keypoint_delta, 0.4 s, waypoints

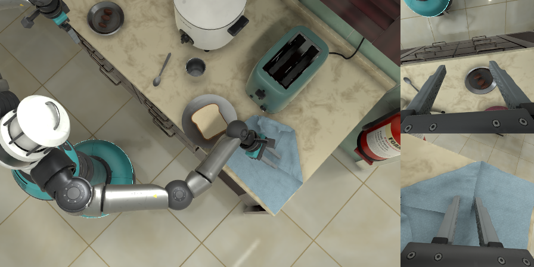R 272 1362 180, 65 69 -32, -42 -3 -91, 26. L -427 1199 587, 0 100 0, -69 0 72, 80. Camera 2188, 1 98 20, 100 -1 0

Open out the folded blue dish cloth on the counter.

R500510501500500500500500500 L500500500
